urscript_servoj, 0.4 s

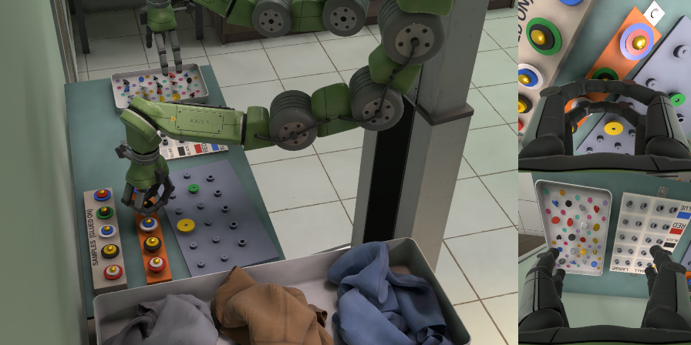R joints 35 -28 96 46 117 151 -8, 392 -419 165, 0 0 -100, 0 100 0, 126, tips 18 -74 147, 18 74 147, -18 74 147, -18 -74 147. L joints -23 16 42 39 39 -116 89, 559 -13 32, 3 -2 -100, -89 -46 -2, 0, tips 18 6 125, 18 -6 126, -18 -5 129, -18 5 130. Torso joints 717. Base. Camera 803 1208 1174, -29 -70 -65, -92 38 0
servoj([0.6119, -0.4910, 1.6765, 0.8030, 2.0468, 2.6370, -0.1360]) # right
rq_move(0) # right
set_thumb([0.018, -0.074, 0.147]) # right
set_index([0.018, 0.074, 0.147]) # right
set_middle([-0.018, 0.074, 0.147]) # right
set_ring([-0.018, -0.074, 0.147]) # right
servoj([-0.4054, 0.2807, 0.7313, 0.6746, 0.6852, -2.0242, 1.5558]) # left
rq_move(255) # left
set_thumb([0.018, 0.006, 0.125]) # left
set_index([0.018, -0.006, 0.126]) # left
set_middle([-0.018, -0.005, 0.129]) # left
set_ring([-0.018, 0.005, 0.130]) # left
set_torso([0.717])
set_base([0.000, 0.000, 0.0000])

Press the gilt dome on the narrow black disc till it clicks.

servoj([0.6149, -0.5001, 1.6876, 0.8042, 2.0442, 2.6414, -0.1420]) # right
servoj([-0.4363, 0.2989, 0.7921, 0.6273, 0.7244, -2.1179, 1.6391]) # left
rq_move(254) # left
set_thumb([0.018, 0.005, 0.129]) # left
set_index([0.018, -0.003, 0.128]) # left
set_middle([-0.018, -0.003, 0.128]) # left
set_ring([-0.018, 0.002, 0.129]) # left
set_torso([0.716])
set_base([0.000, 0.000, 0.0003])
